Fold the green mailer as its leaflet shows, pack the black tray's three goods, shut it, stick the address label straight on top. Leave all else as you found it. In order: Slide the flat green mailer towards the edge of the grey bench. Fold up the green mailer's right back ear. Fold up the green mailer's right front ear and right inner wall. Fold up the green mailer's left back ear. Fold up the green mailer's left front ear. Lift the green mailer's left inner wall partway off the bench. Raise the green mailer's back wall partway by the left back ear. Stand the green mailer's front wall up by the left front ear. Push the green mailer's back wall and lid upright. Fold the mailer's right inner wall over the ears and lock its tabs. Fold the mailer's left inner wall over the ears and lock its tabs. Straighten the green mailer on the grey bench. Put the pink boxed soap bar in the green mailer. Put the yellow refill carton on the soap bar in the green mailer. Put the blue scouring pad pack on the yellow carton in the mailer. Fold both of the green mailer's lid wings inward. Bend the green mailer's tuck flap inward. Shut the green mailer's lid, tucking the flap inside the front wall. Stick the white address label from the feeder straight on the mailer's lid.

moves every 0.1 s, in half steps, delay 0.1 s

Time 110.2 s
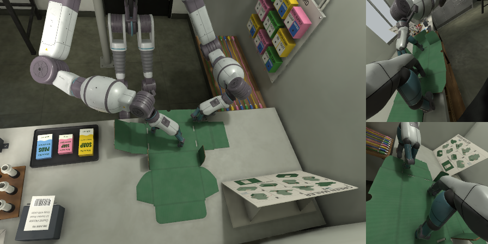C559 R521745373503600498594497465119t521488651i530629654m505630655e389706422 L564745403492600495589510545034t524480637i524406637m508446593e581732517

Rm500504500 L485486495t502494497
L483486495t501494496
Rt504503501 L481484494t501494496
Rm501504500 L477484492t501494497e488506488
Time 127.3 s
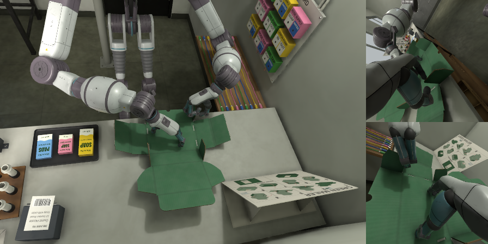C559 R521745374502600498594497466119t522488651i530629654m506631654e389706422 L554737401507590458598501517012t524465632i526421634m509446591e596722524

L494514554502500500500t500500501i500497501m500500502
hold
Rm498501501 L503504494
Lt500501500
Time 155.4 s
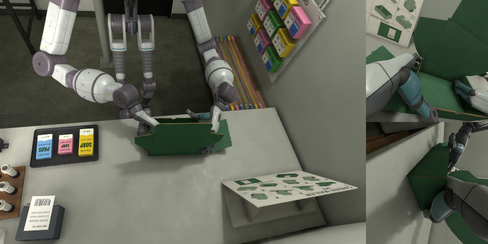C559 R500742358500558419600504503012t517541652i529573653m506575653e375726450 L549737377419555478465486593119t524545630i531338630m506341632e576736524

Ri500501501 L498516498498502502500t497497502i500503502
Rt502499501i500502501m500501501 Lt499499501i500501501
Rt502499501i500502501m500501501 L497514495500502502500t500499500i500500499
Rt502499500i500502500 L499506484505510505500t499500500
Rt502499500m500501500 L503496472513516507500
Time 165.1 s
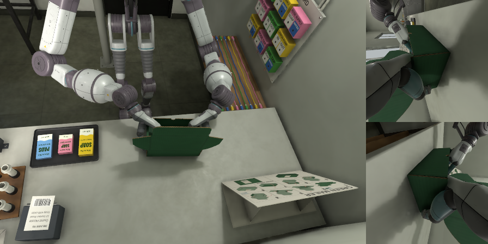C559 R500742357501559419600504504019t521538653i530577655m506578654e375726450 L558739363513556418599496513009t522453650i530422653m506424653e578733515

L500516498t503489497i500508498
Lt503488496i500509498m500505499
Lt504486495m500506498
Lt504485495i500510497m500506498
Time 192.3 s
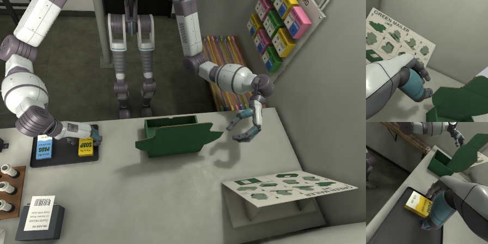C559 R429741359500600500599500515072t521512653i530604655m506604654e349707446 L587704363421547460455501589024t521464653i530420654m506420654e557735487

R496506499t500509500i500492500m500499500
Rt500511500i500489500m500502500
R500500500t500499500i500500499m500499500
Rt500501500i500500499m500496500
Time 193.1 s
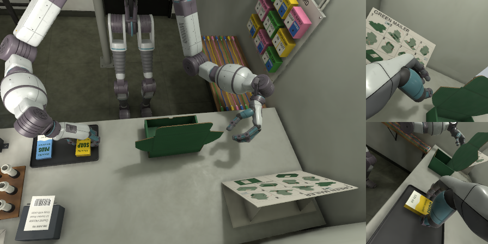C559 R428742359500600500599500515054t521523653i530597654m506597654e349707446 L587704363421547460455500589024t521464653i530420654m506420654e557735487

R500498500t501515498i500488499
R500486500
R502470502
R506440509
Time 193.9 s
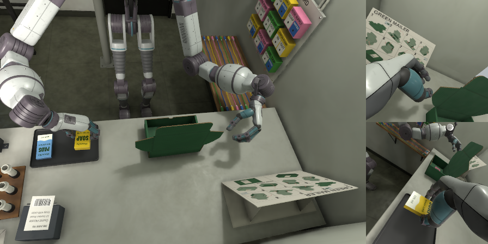C559 R429728361500600499599500515053t521522653i530595655m506596654e347703444 L587704363421546460455501589024t521464653i530420654m506420654e557735487

hold
hold
hold
hold
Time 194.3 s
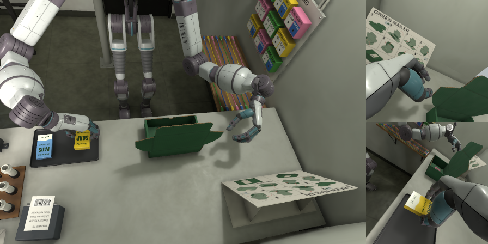C559 R429729361500600500599500515053t521522653i530595655m506596654e347703444 L587704363421547460455500589024t521464653i530420654m506420654e557735487

R500498502
hold
hold
hold
R534476517
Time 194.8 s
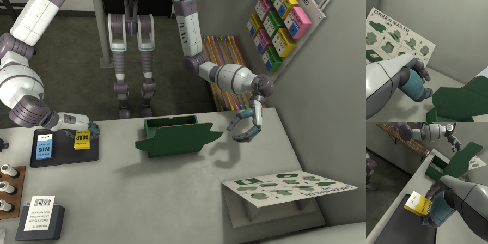C559 R429728361500600500599500515053t521522653i530595655m506596654e347703444 L587704363421547460455500589024t521464653i530420654m506420654e557735487

R569456531
R587450535
R590460527
R595476516
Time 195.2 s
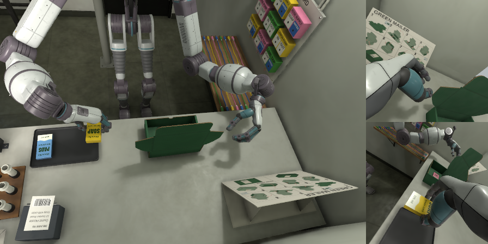C559 R444720367500600500599500515053t521522653i530595655m506596654e351704441 L587704363421547460455501589024t521464653i530420654m506420654e557735487

R599490503500498498500
R604496499
R604496499500498500500
R604494499
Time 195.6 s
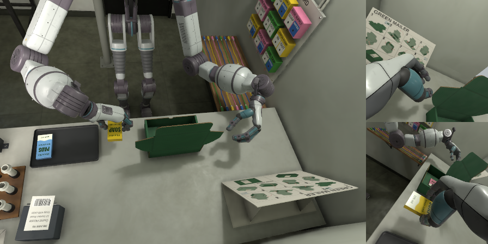C559 R465718368500600501599500516053t521522653i530595655m506596654e365706433 L587704363421547460455500589024t521464653i530420654m506420654e557735487

R604494499
R604496501498498498500e582510473
R603500503
R605500506
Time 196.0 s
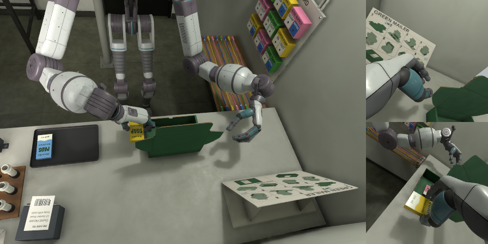C559 R488718368500600501598500517053t521522653i530595655m506596654e382707425 L587704363421547460455500589024t521464653i530420654m506420654e557735487

R603500505
R603502505
R603504505
R603510503
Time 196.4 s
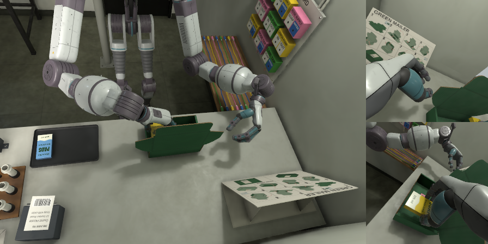C559 R510718370499600501598500517053t521522653i530595655m506596654e400707421 L587704363421547460455500589024t521464653i530420654m506420654e557735487

R595514502
R558510503
R518502499
hold
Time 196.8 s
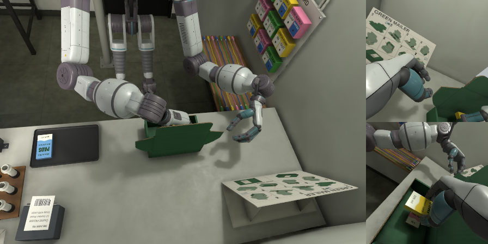C559 R527720370499600501598501518053t521522653i530595655m506596654e415706419 L588704363421547460455500589024t521464653i530420654m506420654e557735487

hold
hold
hold
hold
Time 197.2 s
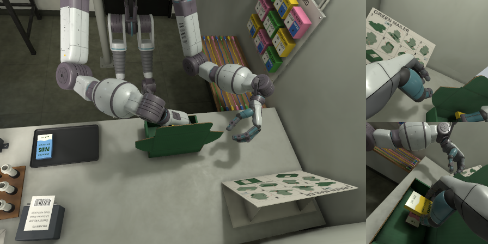C559 R526720370500600500598500517053t521522653i530595655m506596654e414706419 L587704363421547460455501589024t521464653i530420654m506420654e557735487

hold
hold
R500516498
R502536498
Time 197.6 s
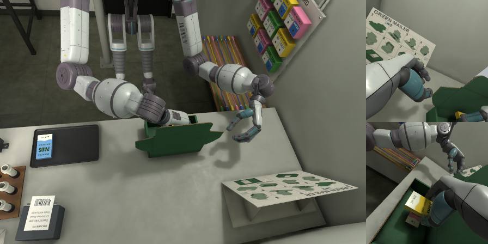C559 R526721370500600500598500517053t521522653i530595655m506596654e414706419 L587704363421547460455501589024t521464653i530420654m506420654e557735487

R502560498
R501572496
R498562498
R498540498t501512499i499491499m500496500
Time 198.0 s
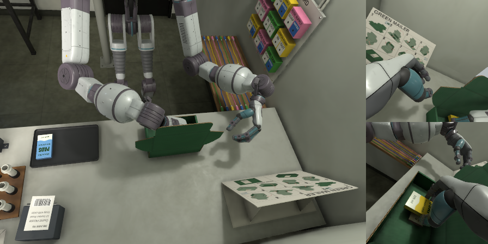C559 R527734369500600501598500517053t521522653i530595655m506596654e414710422 L587704363421547460455500589024t521464653i530420654m506420654e557735487

R500518500t500504500i500497500m500499500
Rt500499500i500501500m500501500
hold
Ri500501500m500501500
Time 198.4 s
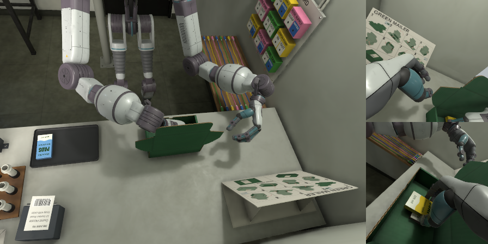C559 R527737369500600500598500517056t521520654i530596655m506596654e414712423 L587704363421547460455501589024t521464653i530420654m506420654e557735487

Rt501500500i500501500m500501500
Rt500498500i500503500m500503500
Rt500492500i500507500m500507500
Rt500491500m500507500
Rt500494500m500504500
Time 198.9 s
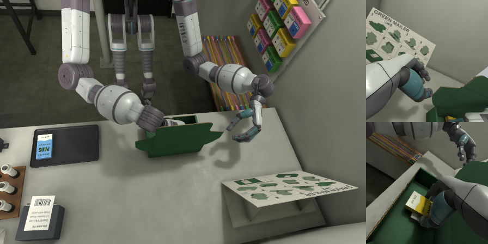C559 R527738369500600500598500517062t521517653i530600655m506600654e414712424 L587704363421547460455500589024t521464653i530420654m506420654e557735487

Rt500498500
hold
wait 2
R500494500
R500468502
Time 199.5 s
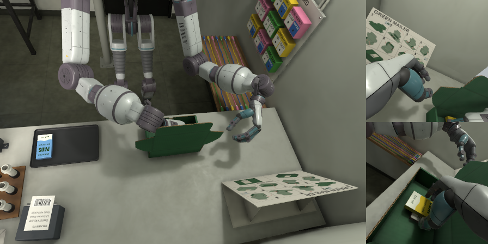C559 R527738369500600500598500517072t521511653i530604655m506604654e414712424 L587704363421547460455500589024t521464653i530420654m506420654e557735487

R499440506
R499426508
R491430506t500498500i500502500m500502500
R453452501t500495500i500506500m500506500
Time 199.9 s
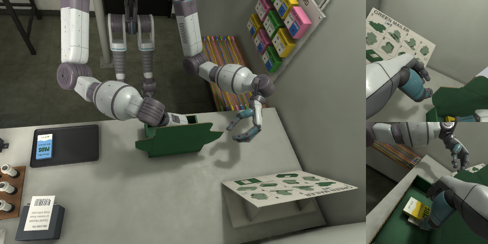C559 R526725370500600500598500517072t521511653i530604655m506604654e414709421 L587704363421547460455501589024t521464653i530420654m506420654e557735487

R413478498t500491500i500509500m500509500
R391490496t501489500i500510500m500511500
R389488495t501489500i500511500m500511500
R391488496t500489500i500511500m500511500
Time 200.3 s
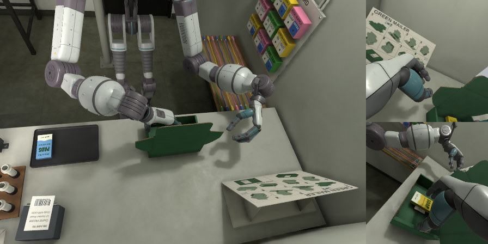C559 R508719370501600499599500517093t521501654i530615655m506615654e401708421 L587704363421547460455500589024t521464653i530420654m506420654e557735487

R394490498502502502500t500489499i500511499m500511500
R401496494502512502500t500492498i500506499m500509500
R410500491502524500500i500504499
R416504490502532500500
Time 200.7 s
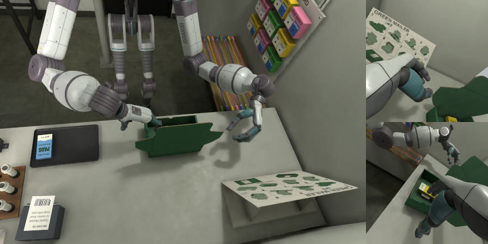C559 R486717369500600499599500511118t521489652i530627654m505628654e384708426 L587704363421546460455501589024t521464653i530420654m506420654e557735487

R421504489500536500500t500499500
R423504489500536500500
R423506489502536502500
R423506489500538502500e445506543
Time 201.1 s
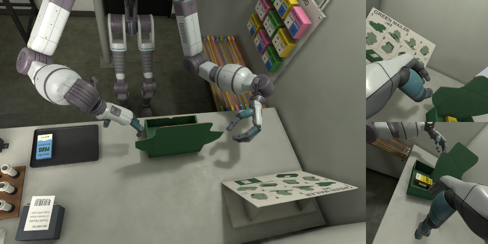C559 R469718367501600500599499484119t521487652i530628654m505629654e368710434 L587704363421546460455501589024t521464653i530420654m506420654e557735487

R425506488500538500500e448508547
R425504490500536500500
R423502489500538502500
R423506489500538502500
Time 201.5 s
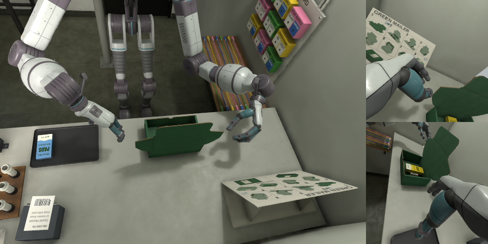C559 R452719364500600500590500457119t521488652i530628654m506629654e356711444 L587704363421546460455501589024t521464653i530420654m506420654e557735487

R425506490500536500500
R425504490498536500500
R423504489498538502500
R423506489500538502500
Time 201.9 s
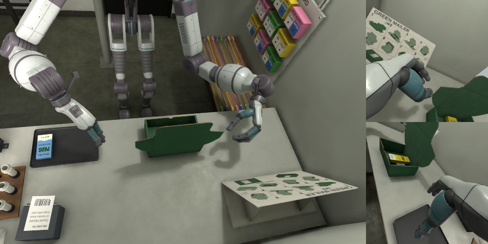C559 R436720362501600500575499433119t521488652i530628654m506629654e346710453 L587704363421546460455500589024t521464653i530420654m506420654e557735487

R425506488500536500500e473500538
R425504488500536500500e475502536
R425504490500538502500
R425504490500538502500
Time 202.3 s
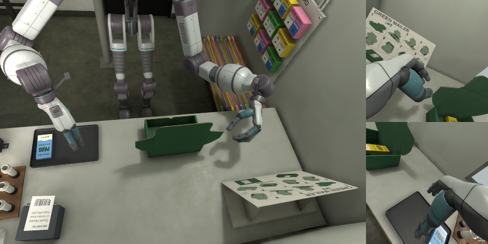C559 R419721359501600500553500415119t521488652i530628654m506629654e339710462 L587704363421547460455500589024t521464653i530420654m506420654e557735487

R425504490500538502500
R423504487500538502500
R423508485500534502500
R421526477500520502500
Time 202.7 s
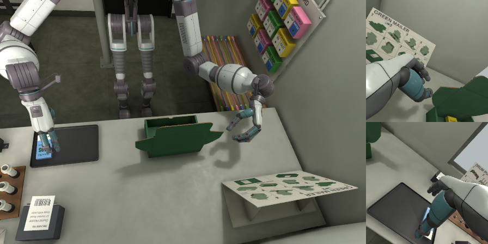C559 R402722357501600500527500404119t521488652i530628654m506629654e334710469 L587704363421547460455501589024t521464653i530420654m506420654e557735487

R422540469500508502500
R449530478
R483510493
R500500500
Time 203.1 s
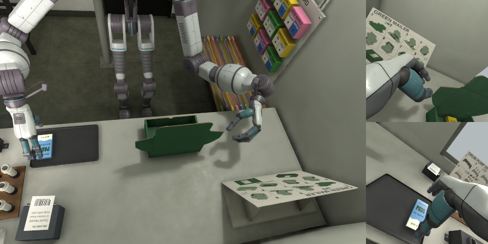C559 R389728352501600500520500402119t521488652i530628654m506629654e331708473 L587704363421547460455501589024t521464653i530420654m506420654e557735487

hold
hold
hold
R498528500
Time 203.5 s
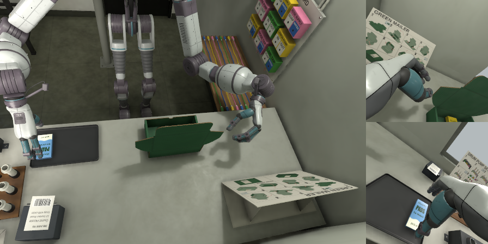C559 R389728352500600500520500402119t521488652i530628654m506629654e331708473 L587704363421547460455500589024t521464653i530420654m506420654e557735487

R498552502
R500556502
R498544500
R500540500
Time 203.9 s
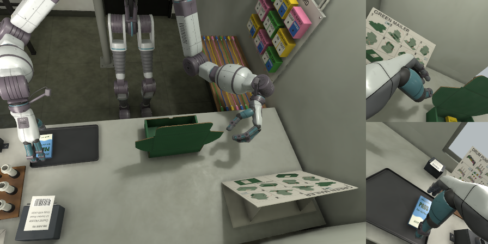C559 R389737352500600500520500402119t521488652i530628654m506629654e332711476 L587704363421547460455501589024t521464653i530420654m506420654e557735487

R500536500
R500522500
hold
R500500500
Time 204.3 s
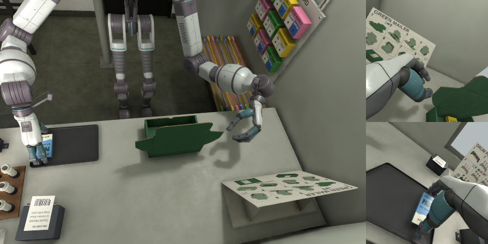C559 R389743352500600500520500402119t521488652i530628654m506629654e333713478 L587704363421547460455500589024t521464653i530420654m506420654e557735487

Rt500505501i500495501m500498500
Rt500508501i500492501m500495500
Rt500508501i500490501m500491500
Rt500506500i500495500m500490500
Rt500503500i500499500m501500500
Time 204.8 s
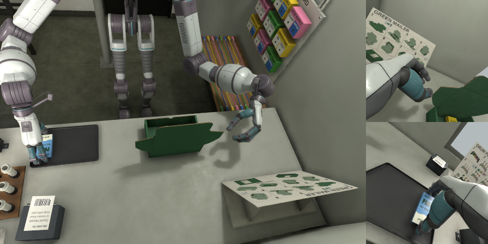C559 R389743352500600500520500402108t522494653i530621655m506624654e333713478 L587704363421547460455500589024t521464653i530420654m506420654e557735487

Rt500510502i500496501m500501500
Rt500517503i500491502m500499501
Rt500517503i499489502m500496501
Rt501517502i499487502m500493501
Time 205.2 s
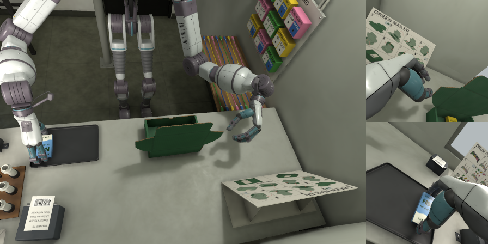C559 R389743352500600500520500402105t521497654i530621655m506623654e333713478 L587704363421547460455500589024t521464653i530420654m506420654e557735487

Rt501516501
Rm500494500
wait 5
R500498500
R500488500
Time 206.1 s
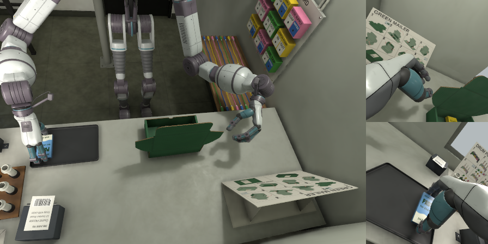C559 R389743352500600500520500402103t522497654i530620655m506621655e333713478 L587704363421547460455500589024t521464653i530420654m506420654e557735487

R502470502
R506440509
R511424516
R508446512
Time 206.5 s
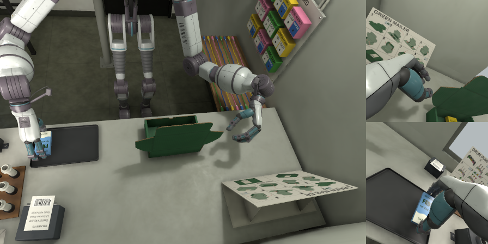C559 R390734353500600500520500402103t522497654i530620655m506621655e332711477 L587704363421547460455500589024t521464653i530420654m506420654e557735487

R503480505
R500500500
hold
hold
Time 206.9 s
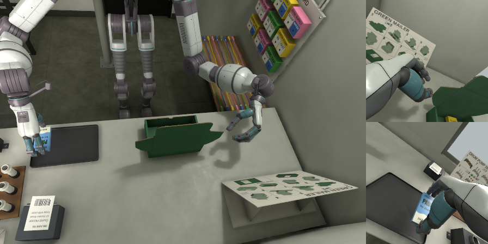C559 R390730355500600500520500402103t522497654i530620655m506621655e330709475 L587704363421547460455500589024t521464653i530420654m506420654e557735487

hold
R534474517
R567450531500498500500e520510479
R581446536500494500500
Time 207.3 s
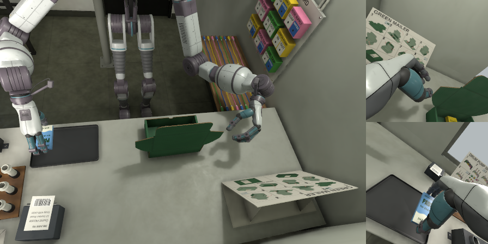C559 R395726357500600500521500402103t522497654i530620655m506621655e331709475 L587704363421547460455501589024t521464653i530420654m506420654e557735487

R580458529502488500500
R574476520502476500500
R570490509500466500500
R568498505500462498500
